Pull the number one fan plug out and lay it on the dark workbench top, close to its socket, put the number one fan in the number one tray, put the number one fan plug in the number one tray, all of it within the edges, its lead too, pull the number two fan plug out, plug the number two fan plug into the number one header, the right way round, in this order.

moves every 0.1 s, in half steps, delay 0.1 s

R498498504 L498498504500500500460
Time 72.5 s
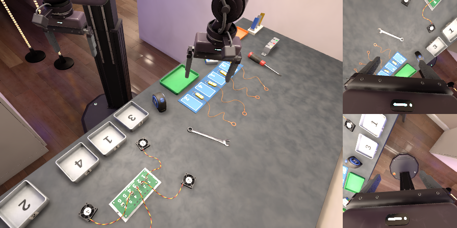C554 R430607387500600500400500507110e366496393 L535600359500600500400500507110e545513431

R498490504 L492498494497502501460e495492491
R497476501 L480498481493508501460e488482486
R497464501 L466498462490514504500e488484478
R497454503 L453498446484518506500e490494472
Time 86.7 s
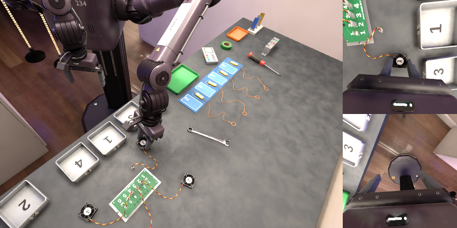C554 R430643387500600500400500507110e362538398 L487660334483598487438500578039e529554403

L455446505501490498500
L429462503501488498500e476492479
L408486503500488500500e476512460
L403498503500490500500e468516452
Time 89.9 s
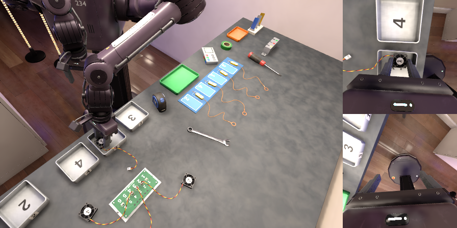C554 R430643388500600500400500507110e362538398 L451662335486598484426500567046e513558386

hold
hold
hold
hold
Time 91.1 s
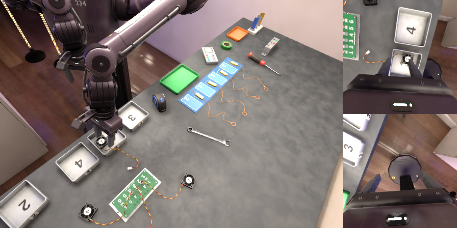C554 R430643388500600500400500507110e362538398 L458650328488598483418500557048e515554390

L569500433498484499500
L561500441498484499500
L553498451498486499500
L538498466498490499500
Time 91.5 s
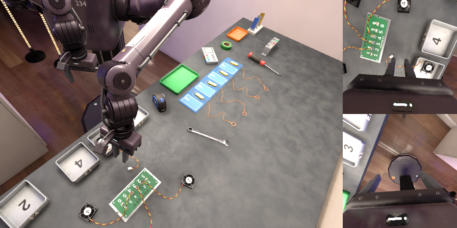C554 R430643387500600500400500507110e362538398 L473650313490598482411500546024e516556389

L522498479
L509498489500498500500
hold
hold
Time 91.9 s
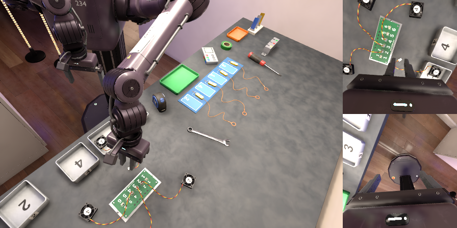C554 R430643388500600500400500507110e362538398 L478650309491598481410499543024e515557387

L498498504
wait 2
L498502504498514499497
L498506504498528499500
L498508504500534500500
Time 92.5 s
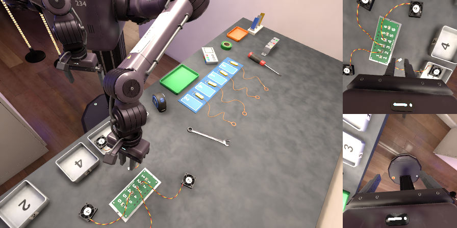C554 R430643388500600500400500507110e362538398 L478651309490598481412500547024e515557387

L498508504500536500500
L498510506500536500500
L498508506500536500500
L498508504500534500500
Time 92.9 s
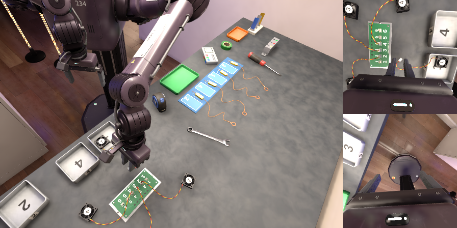C554 R430643387500600500400500507110e362538398 L478653309485598485428500569021e515557387

L498508504500534500500
L498508504498536499500
L498508504498536499500
L500508506500534500500e493514486
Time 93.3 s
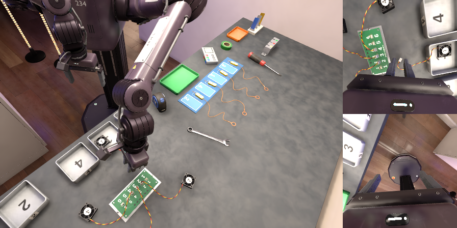C554 R430643388500600500400500507110e362538398 L478656310482598489450500586021e513557386

L500510506500534500500e497522486
L498514504500528500500e495522485
L498520504500518500500e493520486
L499522502500508500500e495518487
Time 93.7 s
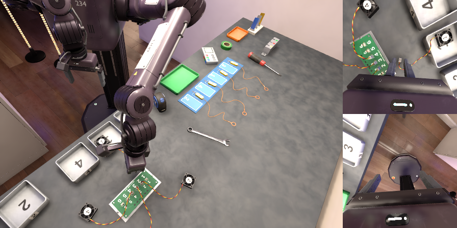C554 R430643388500600500400500507110e362538398 L478658310480598494473500596021e513560384

L498522504
L497512501498500499500
hold
L498498504
